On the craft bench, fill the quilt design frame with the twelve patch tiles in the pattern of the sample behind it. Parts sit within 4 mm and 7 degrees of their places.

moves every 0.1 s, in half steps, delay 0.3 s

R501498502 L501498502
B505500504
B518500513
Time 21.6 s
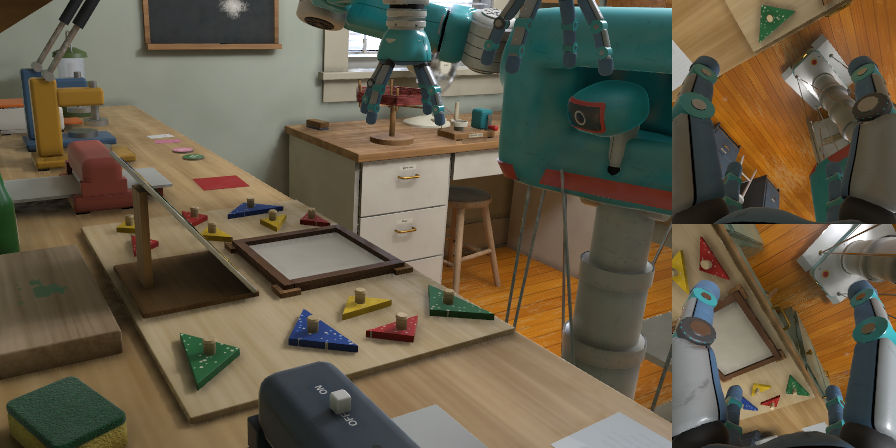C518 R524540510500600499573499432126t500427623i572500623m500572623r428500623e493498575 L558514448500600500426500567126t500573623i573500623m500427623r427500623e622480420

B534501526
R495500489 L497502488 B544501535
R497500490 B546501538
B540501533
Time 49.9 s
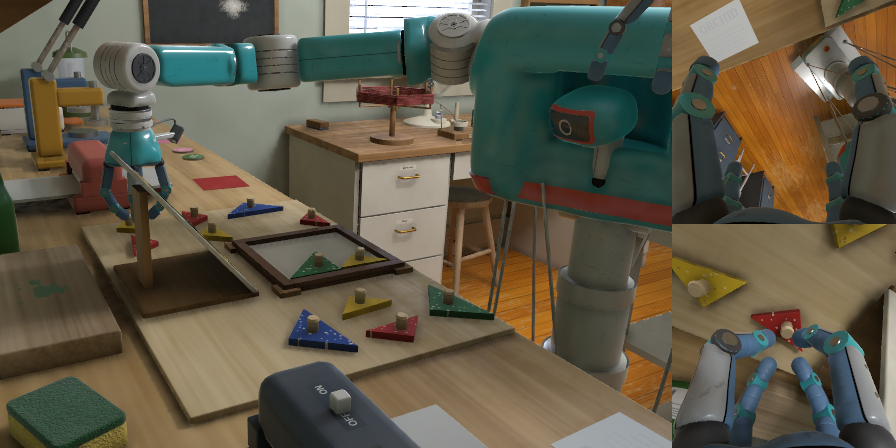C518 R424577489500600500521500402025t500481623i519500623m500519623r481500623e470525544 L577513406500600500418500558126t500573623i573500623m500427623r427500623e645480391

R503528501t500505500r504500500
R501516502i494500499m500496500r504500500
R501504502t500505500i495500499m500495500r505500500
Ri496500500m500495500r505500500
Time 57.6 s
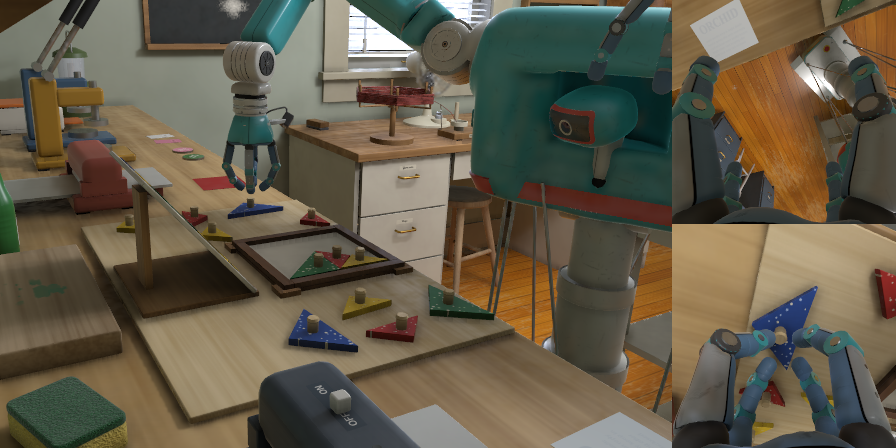C518 R461579537499600500504500400025t500481623i519500623m500519623r481500623e494479584 L577513406500600500418500558126t500573623i573500623m500427623r427500623e645480391

R500516500500500500500t500505500i494500499r504500500
Rt500506500i495500500m500495500r506500500
Rt500504498i495500498m500495498r505500498
Rt500508496i489500495m500488494r511500495
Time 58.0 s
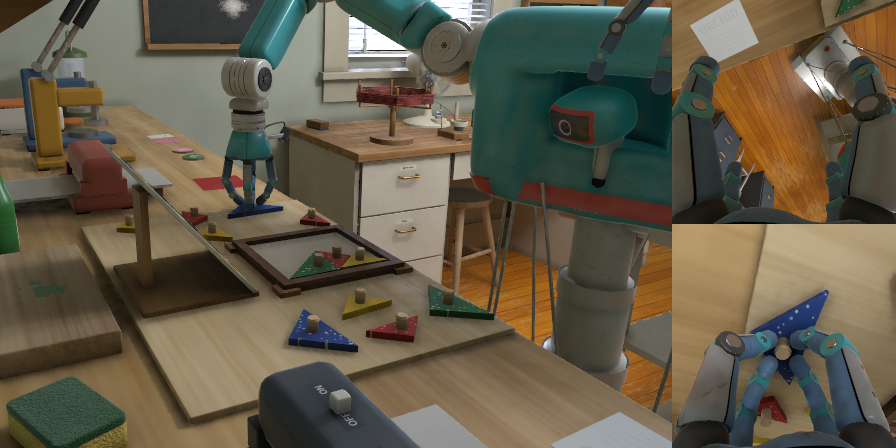C518 R460585537500600500504500400019t500483624i516500624m500515624r483500624e491484583 L577513406500600500418500558126t500573623i573500623m500427623r427500623e645480391

Rt500510495i485500492m500485492r514500492
R501486502
R502470499
R508448494500502500500r513500493
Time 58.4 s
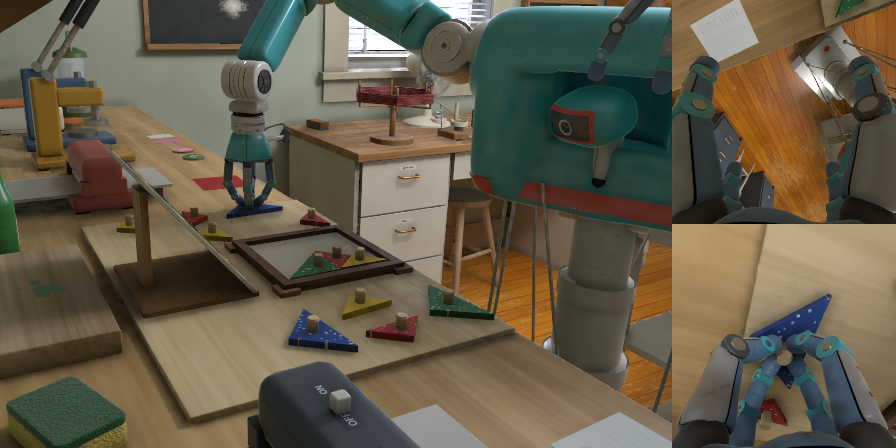C518 R460586537500600500504500400009t500488622i511500622m500511622r489500622e491485583 L577513406500600500418500558126t500573623i573500623m500427623r427500623e645480391

R516438483500508500500t500509495m500486493
R536454460500520500500i486500492m500486492
R554476437500530500500
R564490425500534500500
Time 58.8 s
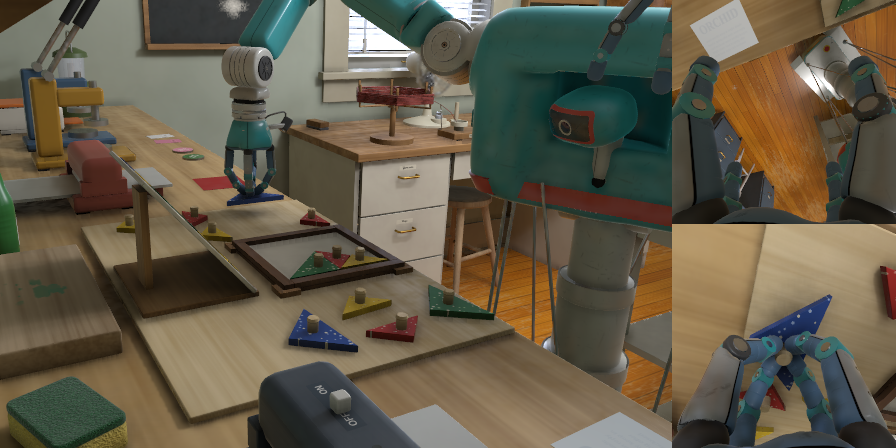C518 R461578536500600500503500400008t500489622i511500622m500510622r489500622e493481583 L577513406500600500418500558126t500573623i573500623m500427623r427500623e645480391

R566494424500534500500
R567496426500534500500
R566496424500536500500t500510495i485500492m500485492r514500493
R566496424500536500500t500510494m500485491r514500492
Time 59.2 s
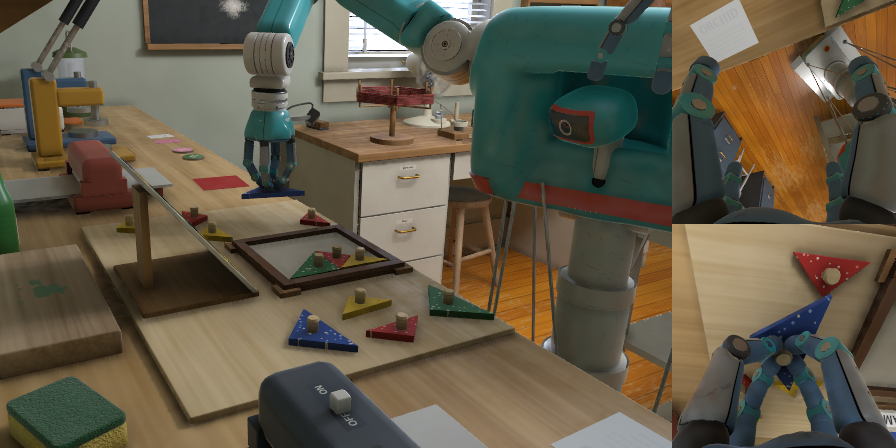C518 R472574522500600500481500402008t500489622i511500622m500510622r489500622e492482583 L577513406500600500418500558126t500573623i573500623m500427623r427500623e645480391

R566498424500536500500i485500491r515500492
R564500425500536500500r514500492
R566502424500536500500
R565502427500534500500
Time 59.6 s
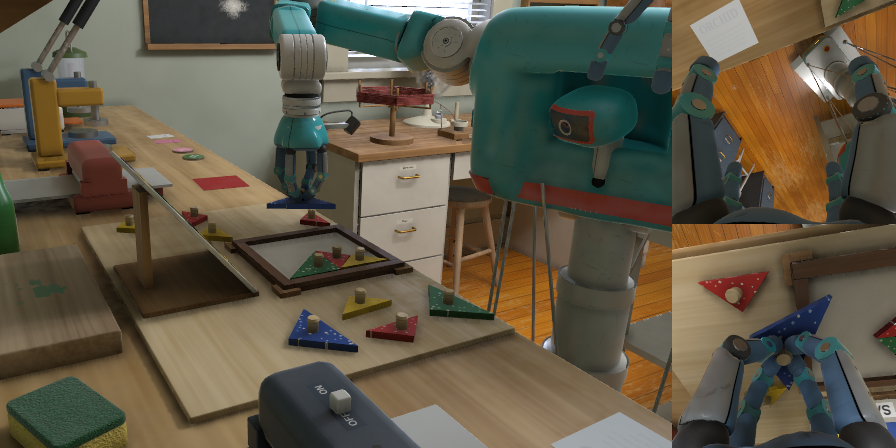C518 R486573506500600500457500410008t500489622i510500622m500510622r489500622e480504578 L577513406500600500418500558126t500573623i573500623m500427623r427500623e645480391

R561504433500532500500t500511494i484500490m500484490r516500491
R545516450500524500500m500483490
R529528468498516501500
R514528487
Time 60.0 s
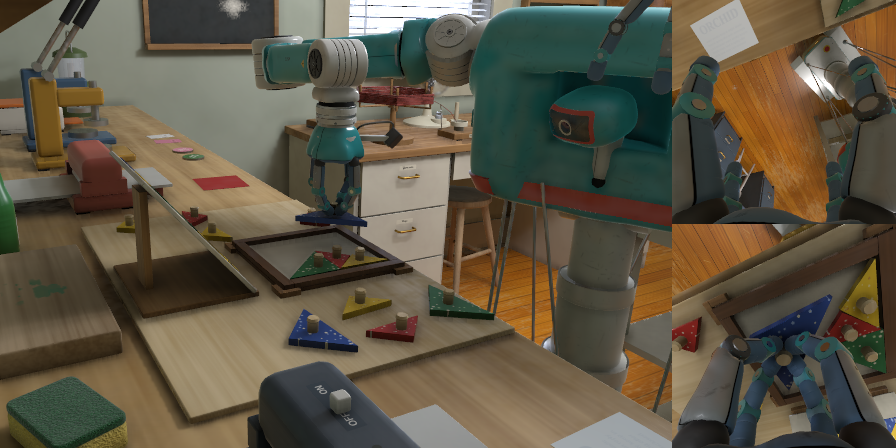C518 R498574491500600500438500422008t500489622i510500622m500510622r489500622e472526559 L577513406500600500418500558126t500573623i573500623m500427623r427500623e645480391

R505522497
hold
R501502502
hold
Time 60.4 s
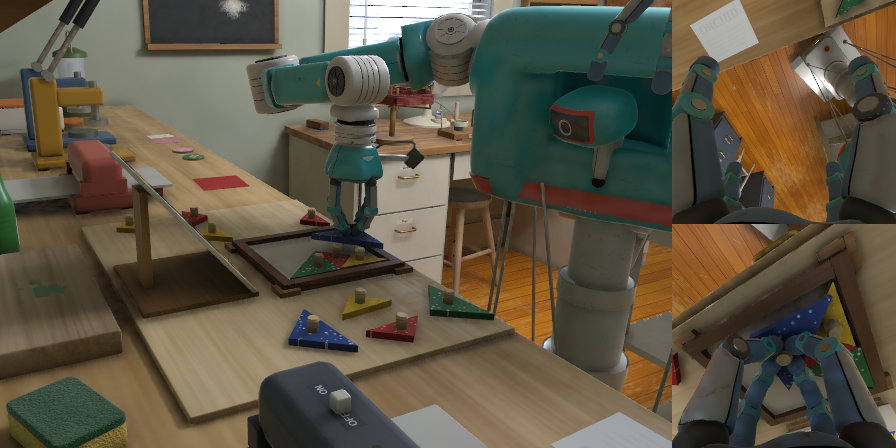C518 R505580483500600500428499430008t500489622i510500622m500510622r489500622e472535547 L577513406500600500418500558126t500573623i573500623m500427623r427500623e645480391

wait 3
R499506503499498498500
R500514504497496499500
R501514502
R504510498
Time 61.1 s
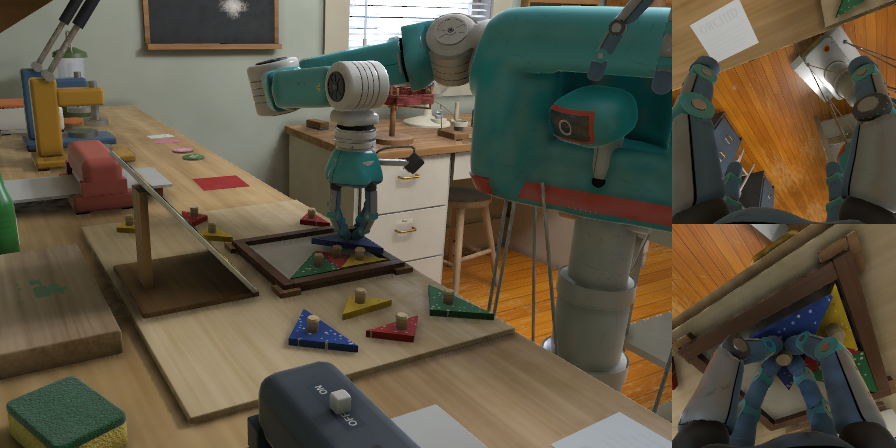C518 R505581483500600500428499430008t500489622i510500622m500510622r489500622e472535547 L577513406500600500418500558126t500573623i573500623m500427623r427500623e645480391

R508506494
R512502492t500508496i488499494m500488494r512499494
R511498495t500503499i496500498m500496498r504500498
Rt500499500i501500500m500501500r499500500
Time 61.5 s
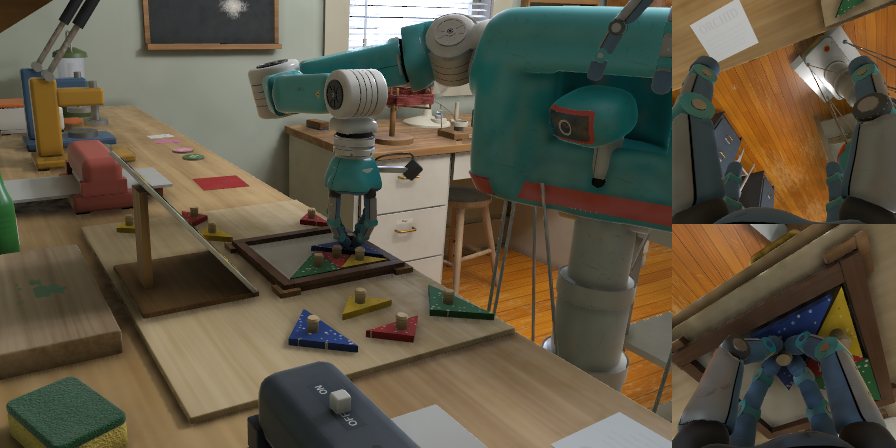C518 R505584483500600499430499429008t500489622i510500622m500510622r489500622e473537548 L577513406500600500418500558126t500573623i573500623m500427623r427500623e645480391

R503498501t500498500i502500500m500502500r498500500
Rt500497500i503500500m500503500r497500500
R500496500t500497500i503500500m500503500r497500500
R500492500t500497500
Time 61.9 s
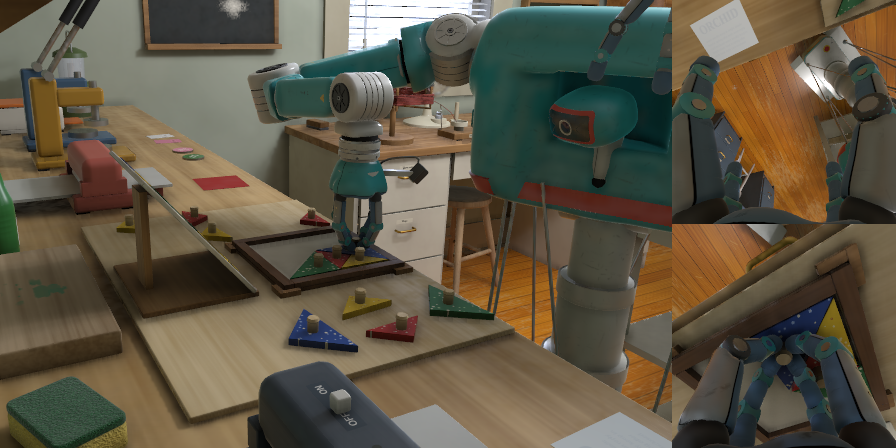C518 R506585482500600499430499429010t500488623i511500623m500511623r488500623e473538546 L577513406500600500418500558126t500573623i573500623m500427623r427500623e645480391

R501478502i503500500m500503500r498500500
R501464497500498500500t500497500i504500500m500505500r496500500
R501452475500490500500t500497500i504500500
R503450450500478500500e495478443
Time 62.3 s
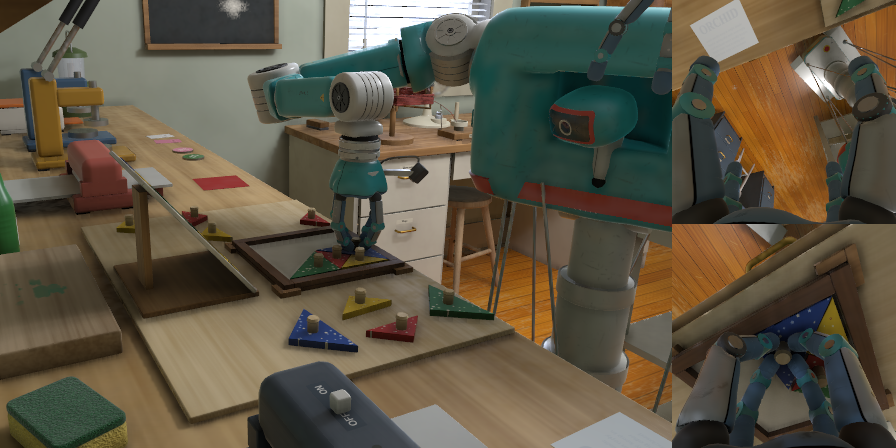C518 R506584482500600499430499429016t500485623i514500623m500514623r485500623e473538546 L577513406500600500418500558126t500573623i573500623m500427623r427500623e645480391

R501462428500468500500e498468426
R501478418501464502500e503476419
R501490415501462502500r499500500e511492417
R502496412500462500500
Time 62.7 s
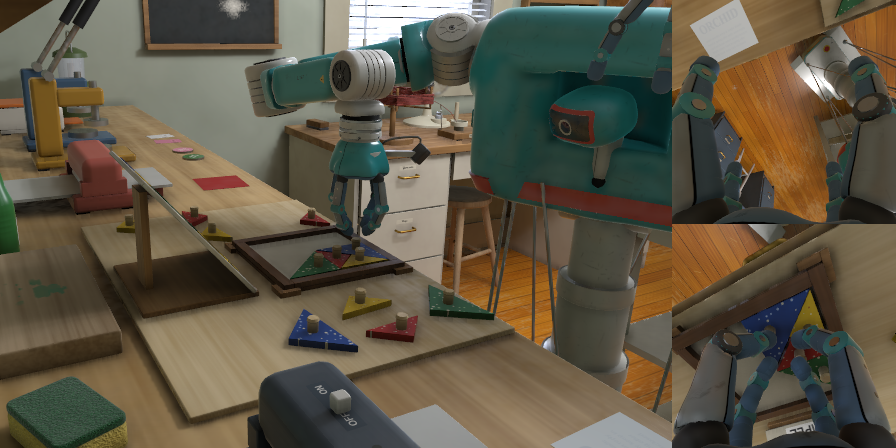C518 R507576476500600498435499424024t500482623i518500623m500518623r482500623e472534539 L577513406500600500418500558126t500573623i573500623m500427623r427500623e645480391

R502498412500462500500
R501502415500464500500
R502504426500468500500
R502508439500472500500
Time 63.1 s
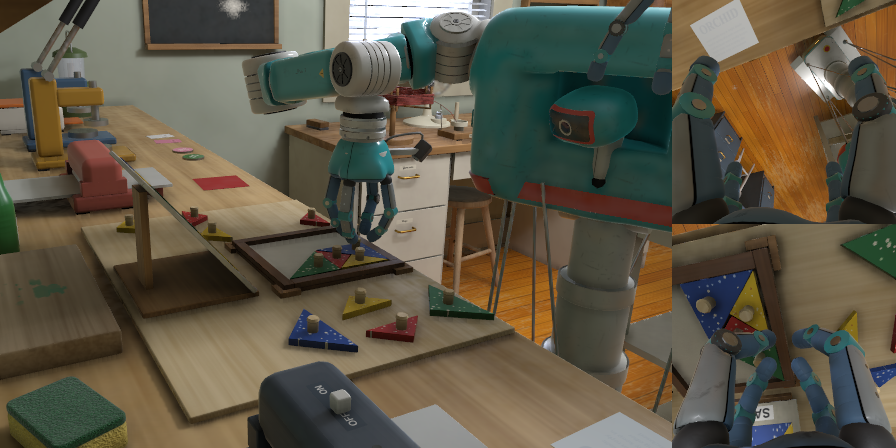C518 R506573458500600499459500409025t500481623i519500623m500519623r481500623e474531522 L577513406500600500418500558126t500573623i573500623m500427623r427500623e645480391

R501512460499480503500
R500514478498490501500
R500508491498496501500
hold
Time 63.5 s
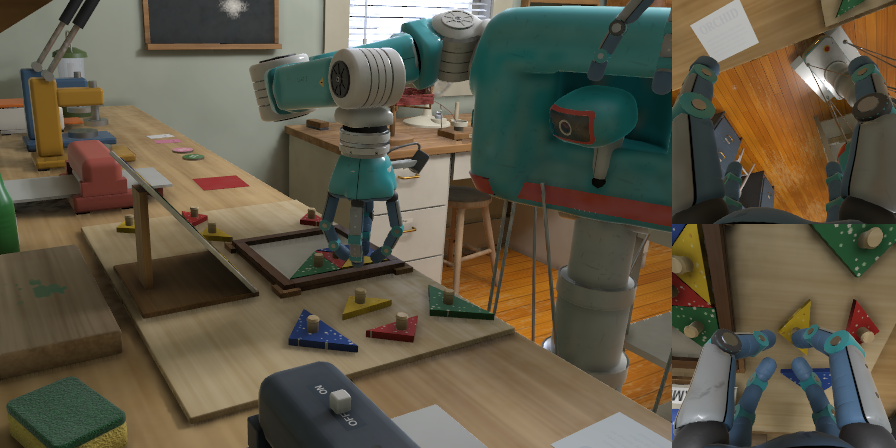C518 R506575443501600500479501402025t500481623i519500623m500519623r481500623e479531508 L577513406500600500418500558126t500573623i573500623m500427623r427500623e645480391

R501498502500500500500
hold
R501498502
R503508501
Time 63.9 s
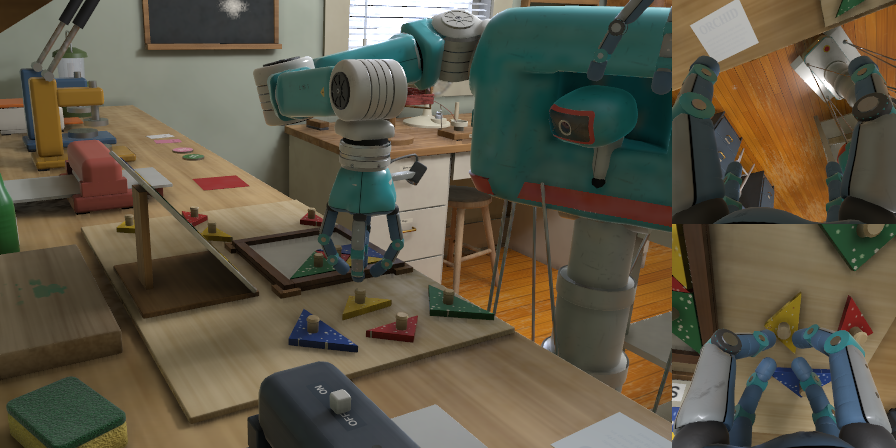C518 R506577438500600500487500401025t500481623i519500623m500519623r481500623e480532505 L577513406500600500418500558126t500573623i573500623m500427623r427500623e645480391

R503520501
R503532501
R503534501t500503500i497500500m500496500r503500500
R501526502t500504500i496500500r504500500
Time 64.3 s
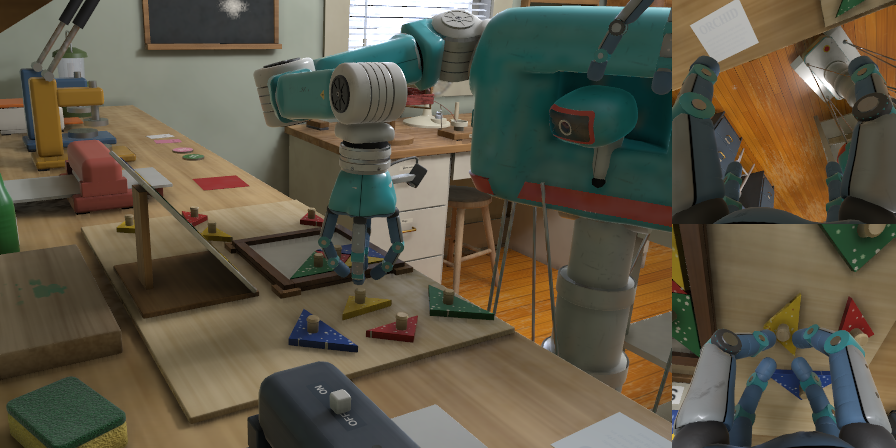C518 R506579438500600500487500401025t500481623i519500623m500519623r481500623e480533505 L577513406500600500418500558126t500573623i573500623m500427623r427500623e645480391

R501516502m500495500
R501508502t500504500i496500500m500495500r504500500
Rt500504500i496500500m500495500r504500500
Ri496500500m500497500r504500500
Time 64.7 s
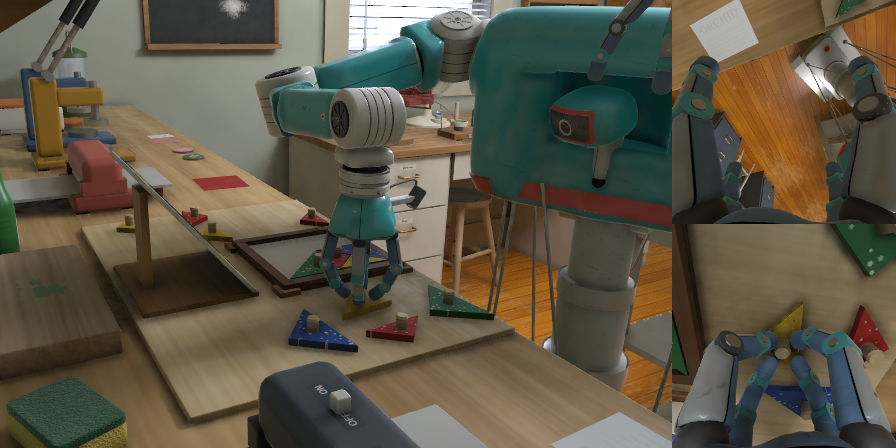C518 R506586438500600500487500401019t500484623i516500623m500516623r483500623e481536506 L577513406500600500418500558126t500573623i573500623m500427623r427500623e645480391

R501494502t500502499i497500498m500496498r503500498
R501482502t500506496i490500494m500490494r509500495
R501466502500502500500t500510494i486500491m500485490r514500491
R496446506500510500500m500486492r513500493
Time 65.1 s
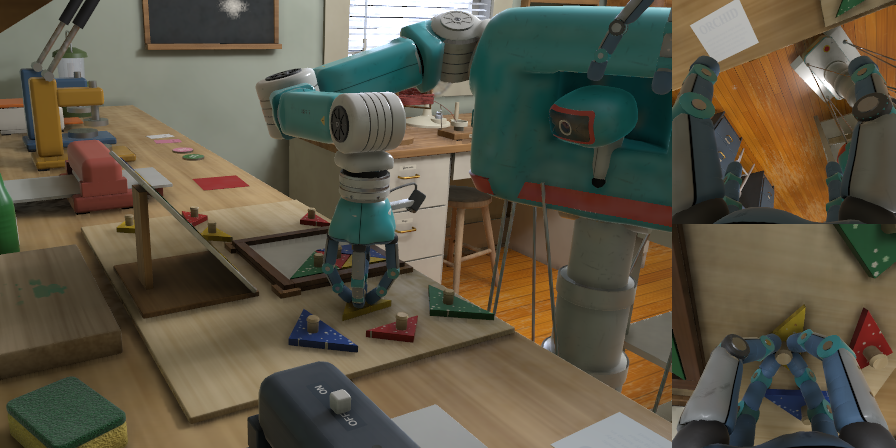C518 R506586438500600500487500401012t500487623i513500623m500512623r487500623e481537506 L577513406500600500418500558126t500573623i573500623m500427623r427500623e645480391

R489436514500522500500
R477452526500546500500
R468476540500566500500i488500493
R461490548500578500500
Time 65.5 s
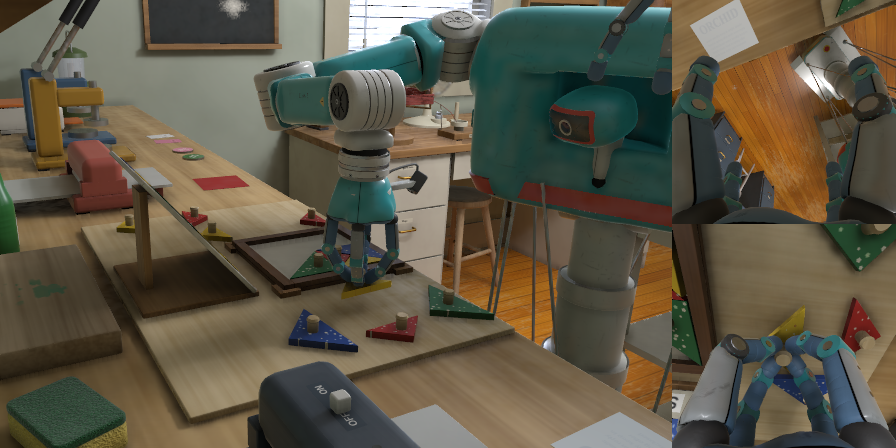C518 R505578439500600500482500402008t500489622i511500621m500510621r489500621e481534506 L577513406500600500418500558126t500573623i573500623m500427623r427500623e645480391

R460492546500580500500
R460496546500580500500e482498551
R460498546500580500500e483496552
R460498546500580500500e486498553
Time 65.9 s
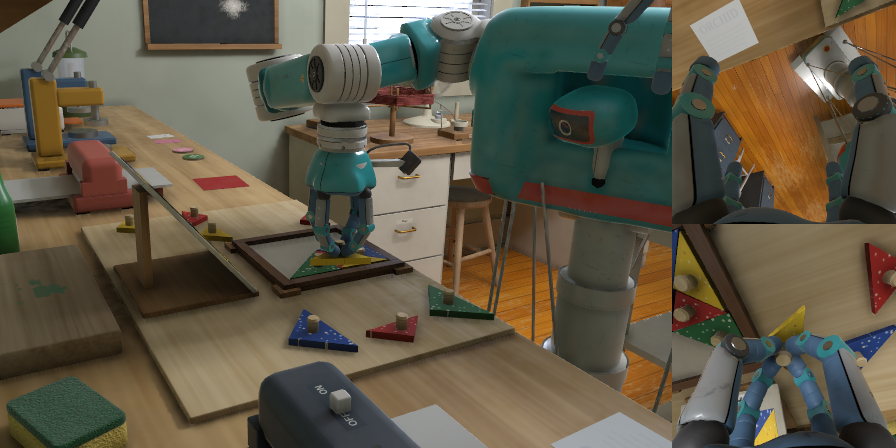C518 R498574447500600500437500422008t500489622i511500621m500510621r489500621e477532513 L577513406500600500418500558126t500573623i573500623m500427623r427500623e645480391

R462500545500580500500
R462502545501578502500
R464506541501574502500
R472516534500558500500
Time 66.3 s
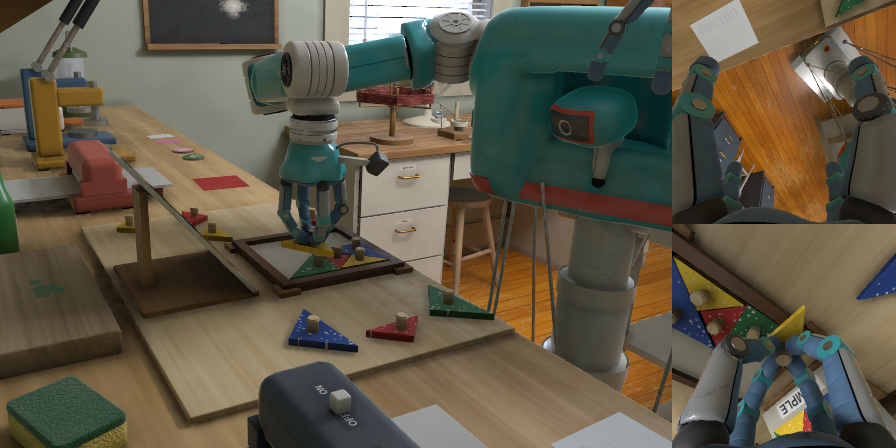C518 R490574457500600500404500470008t500489622i511500621m500510621r489500621e473532525 L577513406500600500418500558126t500573623i573500623m500427623r427500623e645480391

R480528523500540500500
R490528511500522500500
R498522505
R503512501
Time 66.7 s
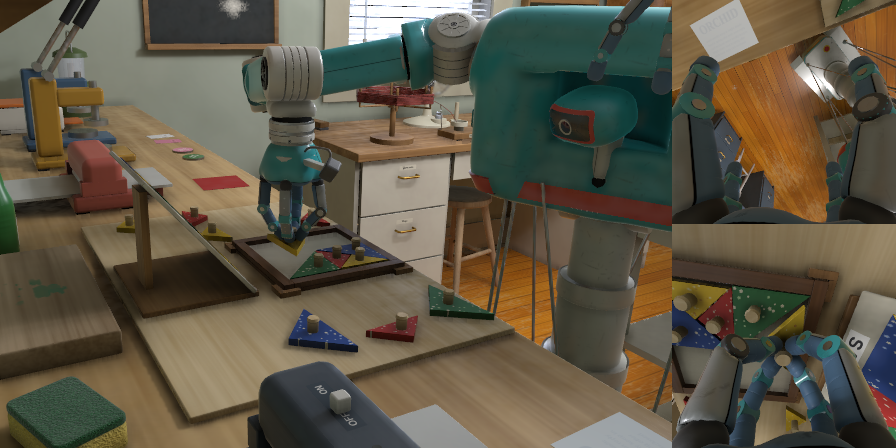C518 R483577465500600500402500518008t500489622i511500621m500510621r489500621e472532535 L577513406500600500418500558126t500573623i573500623m500427623r427500623e645480391

hold
hold
hold
R499506503500502500500
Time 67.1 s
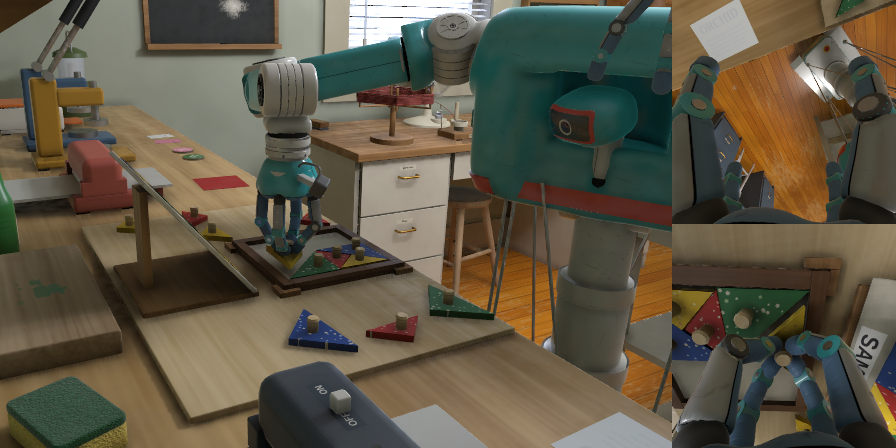C518 R482581466500600500403500524008t500489622i511500621m500510621r489500621e472535537 L577513406500600500418500558126t500573623i573500623m500427623r427500623e645480391

R500514504499504498500
R501516502
R501510497t500509495i488499494r512499493
R503504492
R504500489t500507496i491499496m500490495r509499495
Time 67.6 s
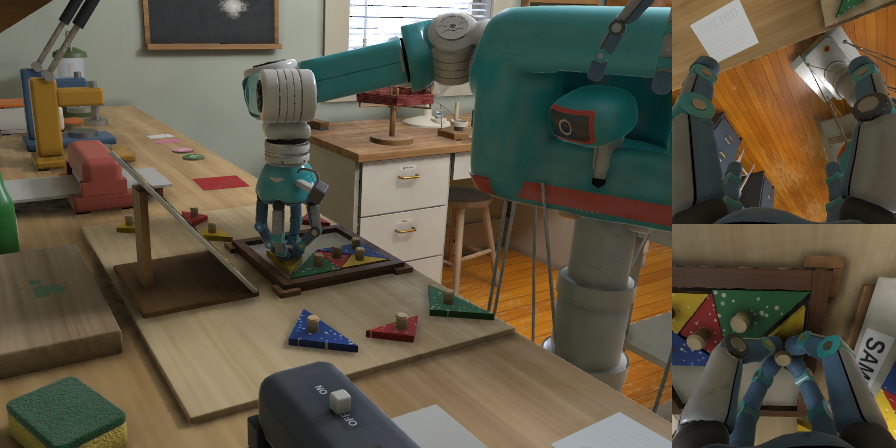C518 R482584466501600500403501526008t500489622i511500621m500510621r489500621e472536537 L577513406500600500418500558126t500573623i573500623m500427623r427500623e645480391

R502498490t500502499i497500499m500497499r503500499
R502498495t500499500i501500500m500501500r499500500
Rt500498500i502500500m500502500r498500500
Rt500498500i502500500m500502500r498500500
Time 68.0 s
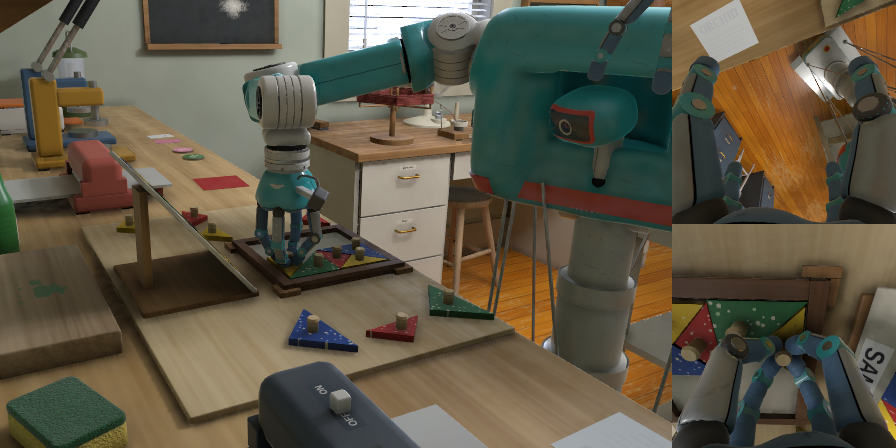C518 R482585464501600500403501526008t500489622i511500622m500510622r489500621e473537536 L577513406500600500418500558126t500573623i573500623m500427623r427500623e645480391

R501496502t500498500
R501492502r499500500
R501480502t500498500i502500500m500503500r498500500
R504468498500498500500t500496501i505500501m500505501r495500501
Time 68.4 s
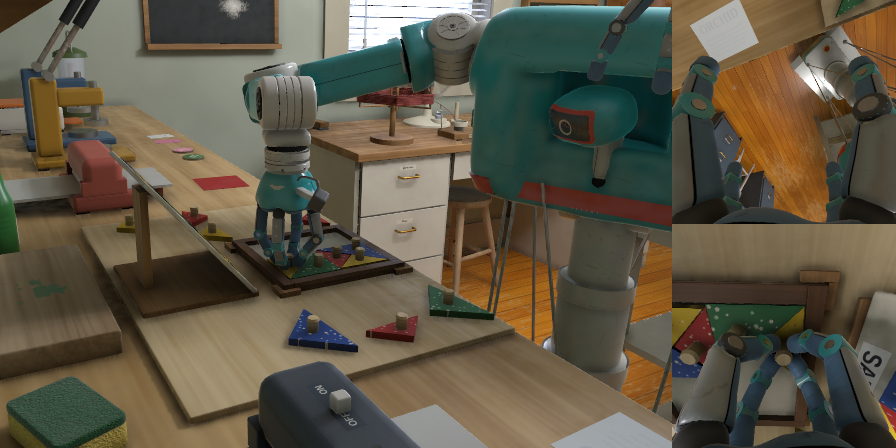C518 R482585463501600500403501526013t500486622i513500622m500512622r487500621e473537535 L577513406500600500418500558126t500573623i573500623m500427623r427500623e645480391

R514456487500488500500m500505501
R528450471500474500500m500504501r496500501
R546460449500458500500t500498500
R559476434500446500500t500499500i502500500m500502500
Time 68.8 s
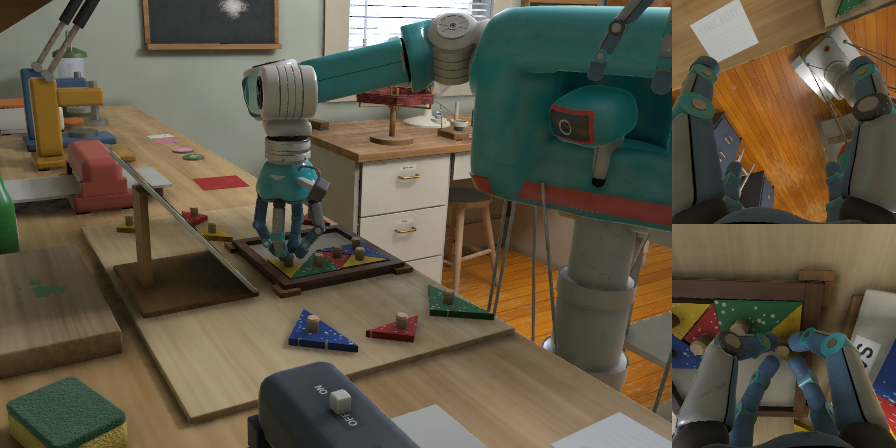C518 R483581463501600500403501524019t500483622i516500622m500516622r484500622e473536534 L577513406500600500418500558126t500573623i573500623m500427623r427500623e645480391

R566486429500440500500
R566490429498438501500
R566494429498440501500
R565498427498440501500
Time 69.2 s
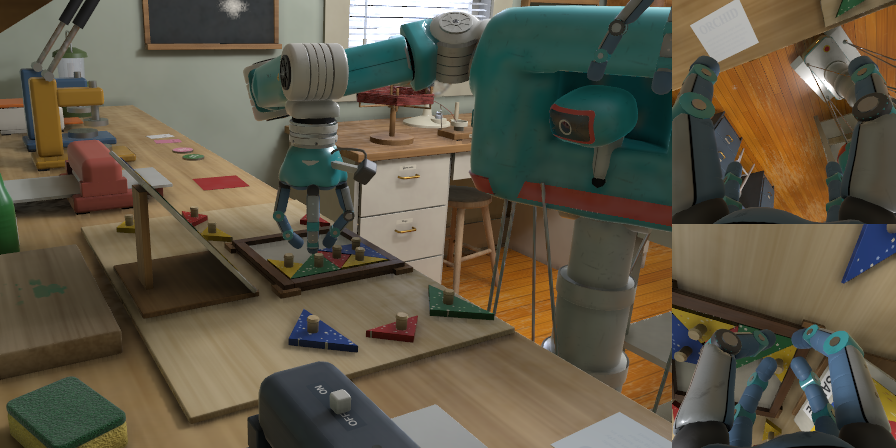C518 R493574451501600500400501492024t500481623i519500623m500519623r482500623e474533522 L577513406500600500418500558126t500573623i573500623m500427623r427500623e645480391

R564502430500440500500
R561504433500442500500
R552506442498452501500e540488441
R542508453498462501500
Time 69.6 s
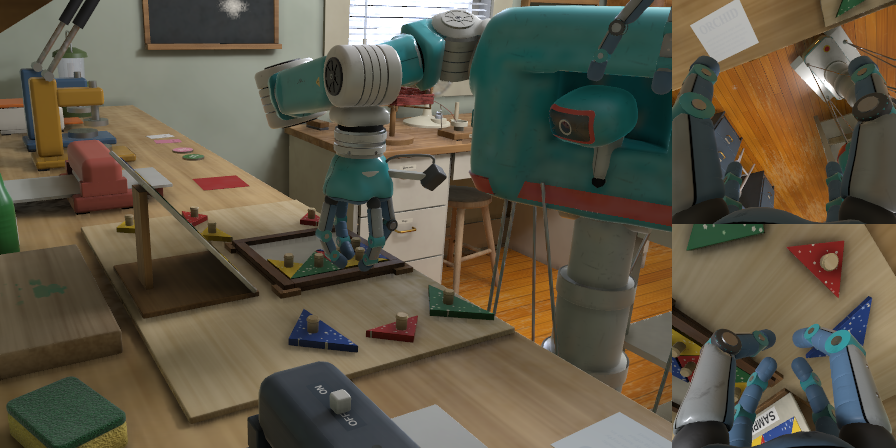C518 R506573435501600500414501449025t500481623i520500623m500519623r481500623e481533504 L577513406500600500418500558126t500573623i573500623m500427623r427500623e645480391

R528510471498474501500
R515512486500486500500
R507506497
R503500501
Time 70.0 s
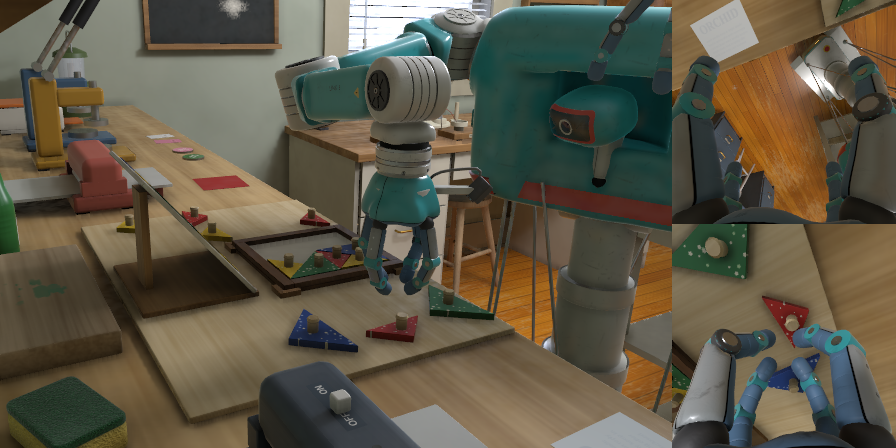C518 R516576423500600500436500423025t500481623i520500623m500519623r481500623e490531491 L577513406500600500418500558126t500573623i573500623m500427623r427500623e645480391

R501498502498500501500
hold
hold
hold
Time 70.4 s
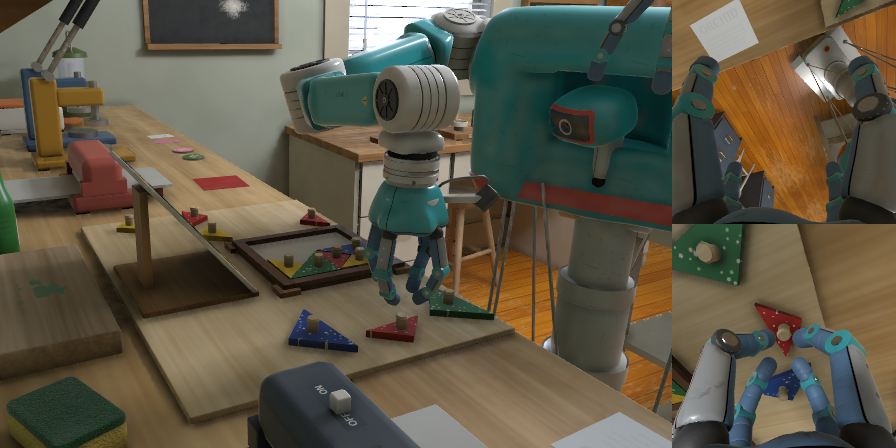C518 R518577422500600500439500421025t500481623i520500623m500519623r481500623e492531488 L577513406500600500418500558126t500573623i573500623m500427623r427500623e645480391

R501496502
hold
R502494504
hold
R501496502
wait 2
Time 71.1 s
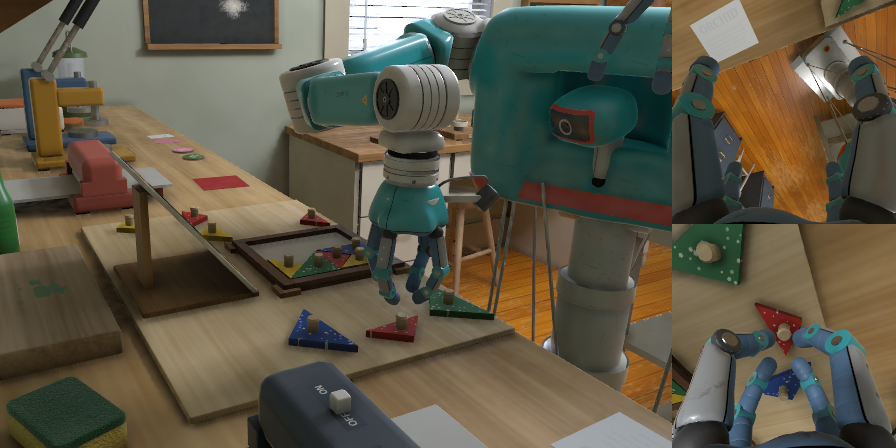C518 R518577422500600500439500421025t500481623i520500623m500519623r481500623e492532489 L577513406500600500418500558126t500573623i573500623m500427623r427500623e645480391

R501510502
R503522501
R502532499
R500534500t500504500i497500500m500496500r503500500
R501528502i496500500
R501516502t500504500i496500500m500495500r504500500
